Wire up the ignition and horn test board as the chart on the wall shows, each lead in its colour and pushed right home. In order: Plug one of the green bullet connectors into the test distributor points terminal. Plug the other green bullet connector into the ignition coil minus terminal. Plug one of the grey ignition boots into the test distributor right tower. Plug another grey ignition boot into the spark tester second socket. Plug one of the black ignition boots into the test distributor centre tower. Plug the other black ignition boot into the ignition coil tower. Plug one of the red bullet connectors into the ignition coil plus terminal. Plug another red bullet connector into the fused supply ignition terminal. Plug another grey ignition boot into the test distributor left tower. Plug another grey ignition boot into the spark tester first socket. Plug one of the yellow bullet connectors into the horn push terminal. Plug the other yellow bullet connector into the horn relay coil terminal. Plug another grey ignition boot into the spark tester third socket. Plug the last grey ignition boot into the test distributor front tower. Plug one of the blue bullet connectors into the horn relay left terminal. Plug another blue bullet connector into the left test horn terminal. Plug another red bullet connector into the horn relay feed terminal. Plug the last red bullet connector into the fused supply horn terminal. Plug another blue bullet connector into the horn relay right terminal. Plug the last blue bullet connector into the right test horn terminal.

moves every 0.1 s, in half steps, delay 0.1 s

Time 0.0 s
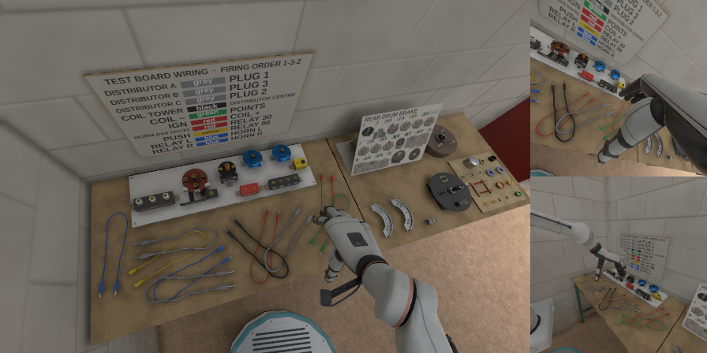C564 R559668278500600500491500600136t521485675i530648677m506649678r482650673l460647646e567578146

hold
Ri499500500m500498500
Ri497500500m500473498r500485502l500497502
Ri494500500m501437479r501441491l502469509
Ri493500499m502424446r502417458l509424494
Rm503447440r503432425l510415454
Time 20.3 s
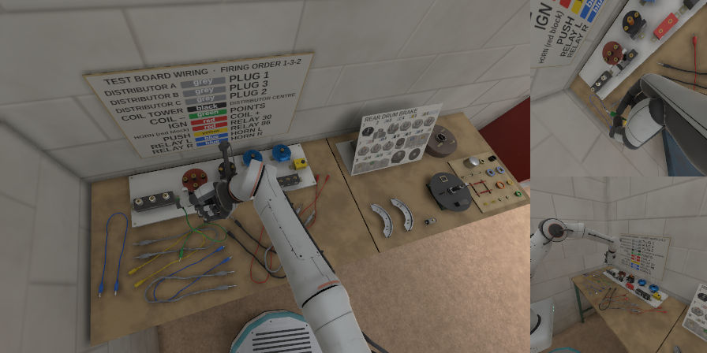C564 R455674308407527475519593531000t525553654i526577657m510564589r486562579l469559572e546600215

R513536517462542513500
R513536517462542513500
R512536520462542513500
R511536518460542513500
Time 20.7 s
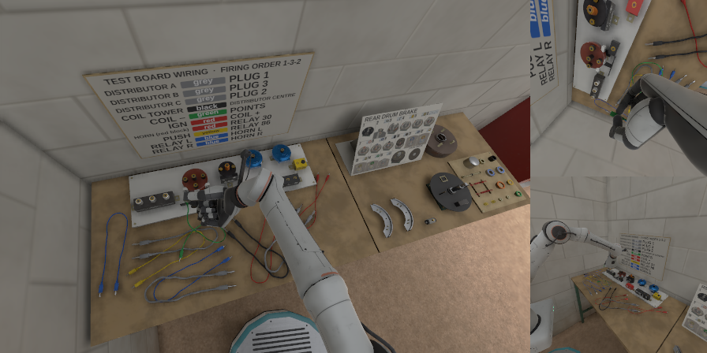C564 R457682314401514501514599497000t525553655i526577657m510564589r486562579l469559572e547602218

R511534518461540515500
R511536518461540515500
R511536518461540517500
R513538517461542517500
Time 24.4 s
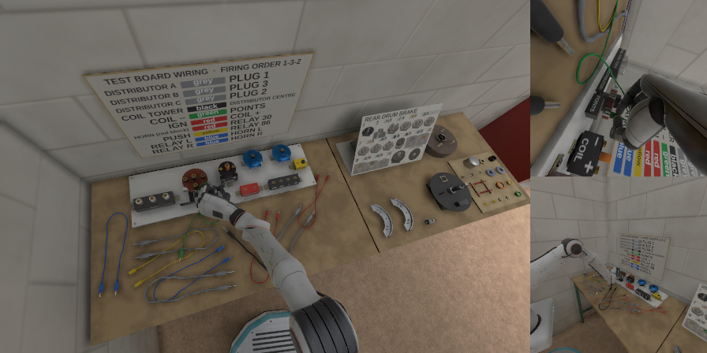C564 R469725346480534592402493482000t525552655i526577657m510564589r486562579l469559572e539623232

R502502491503500495500
R501504489503500495500
R502504491
R503504495
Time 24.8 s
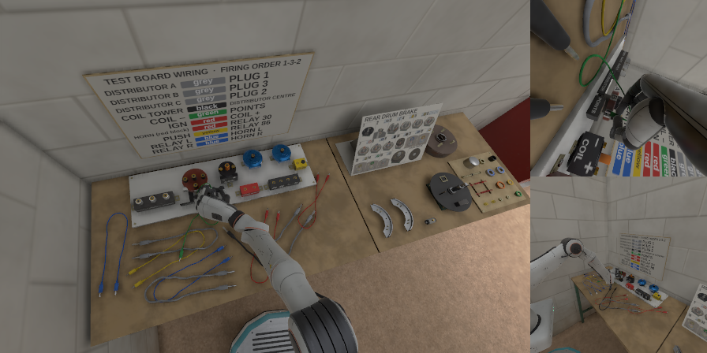C564 R468726345481533592402496481000t525552655i526577657m510564589r486562579l469559572e538623232

R503506497
R502506499
R502504499502500499500
R501502498
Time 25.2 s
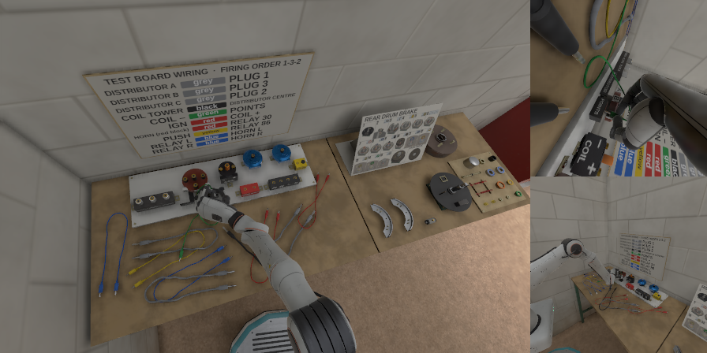C564 R468728345481533592402496481000t525552655i526577657m510564589r486562579l469559572e538624232

R501502498
R502502499
R504504499
R503504497
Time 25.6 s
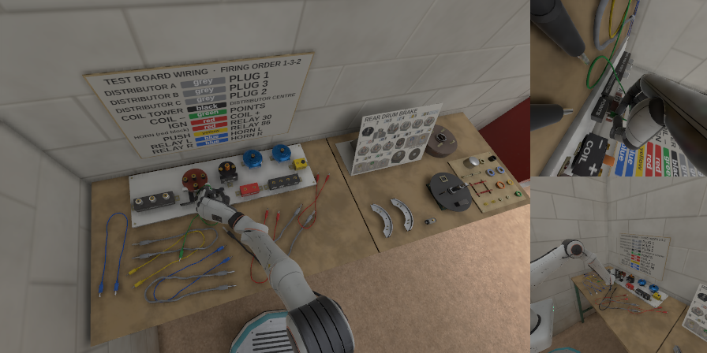C564 R468729345481533593402497481000t525552655i526577657m510564589r486562579l469559572e538624233

R501504498t501507497
R502498499t501509496i502491495
Rt501510496i502490495
R503496497
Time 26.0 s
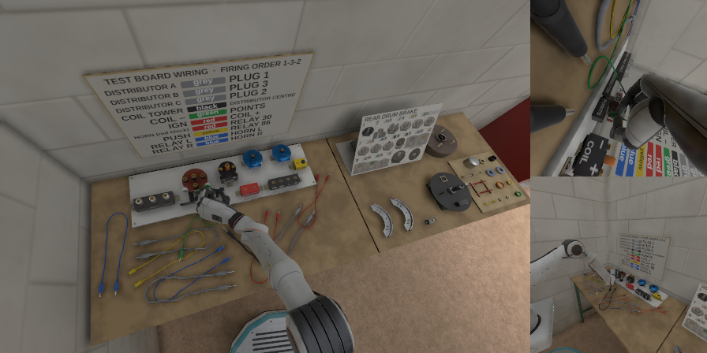C564 R468729345481533593402497481000t525552655i526577657m510564589r486562579l469559572e538625233

hold
hold
hold
Ri502491495
R501500498t501510495i502490494
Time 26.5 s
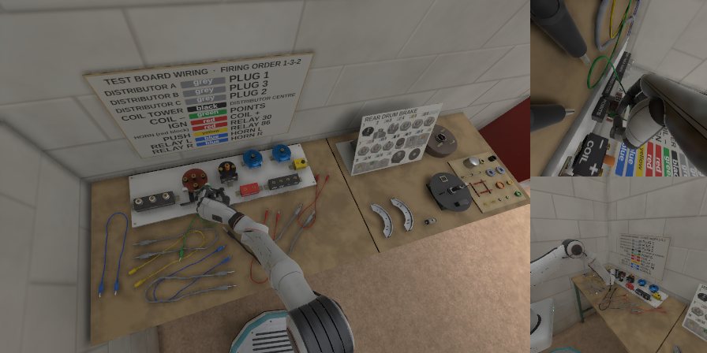C564 R469729344481533593402497481000t525552655i526577658m510564589r486562579l469559572e538625233

R501504496t501511495i502489494
R503508495t501512494i502488493
R503512495t502514493i503486492
R503514497t502516491i503484490
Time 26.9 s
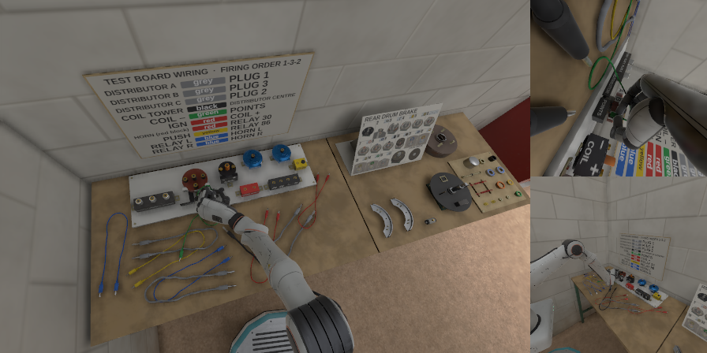C564 R469730344481533593402496481000t524552655i526577658m510564589r486562579l469559572e538625233

R505514496t502518490i503482488
R507514496t504520489i501479486
R508516498t506521488i500477484
R506516498i503477485
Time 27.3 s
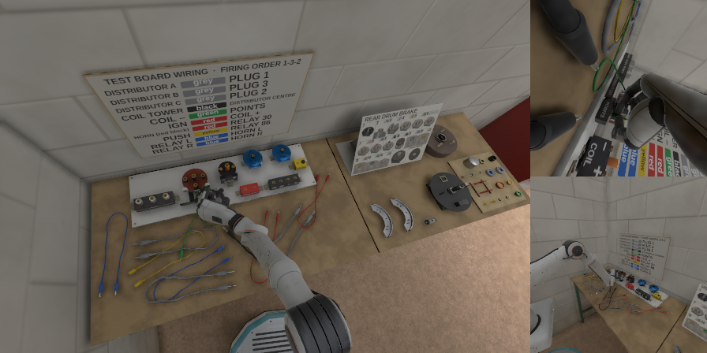C564 R468732344481532593402496481000t521553655i527577658m510564589r486562579l469559572e537626233

R506516498i505478485
R505520496
R505522496
R503520497
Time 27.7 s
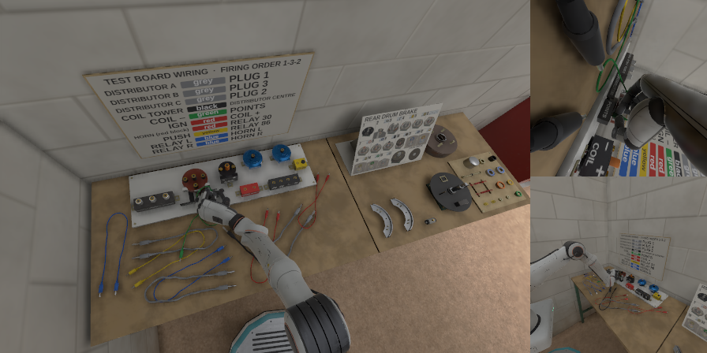C564 R469733344481533593402496481000t521553654i526577658m510564589r486562579l469559572e537627234

R505516496
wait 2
R503506497t506515493i504484490
R501496498t502504498i501495497
R501494498t500499500i500501500
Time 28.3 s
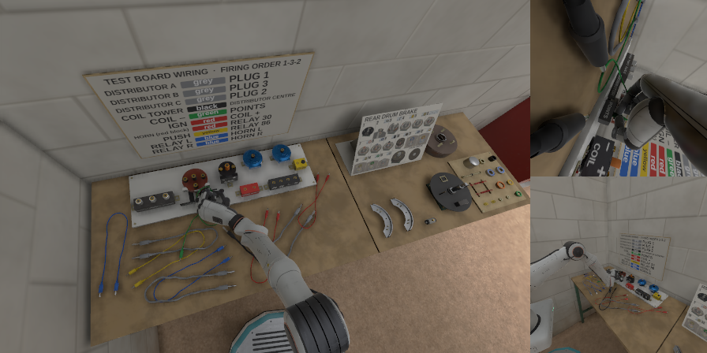C564 R469733344481533593402496481000t521553654i526577658m510564589r486562579l469559572e537628234

Rt500499500i500502500
R502496499502500501500t500498500i500502500
Rt500497500i500502500
Rt500493500i499508499m500499503r500499502l500499502
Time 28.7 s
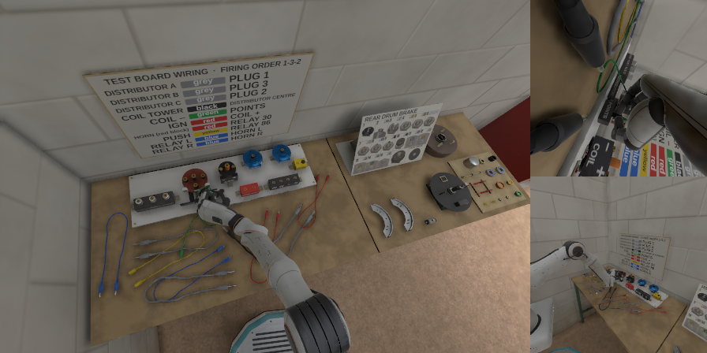C564 R468733344481533593402497481000t521552655i526579658m510564589r486562579l469559572e537627234

Rt502494500i499509499m500498509r500498506l501498505
Rt502497500i499506499m499498512r500495507l502496506
Rt502500500i500501500m499499510r500498508l501498507
Ri500499500m500500507r500500505
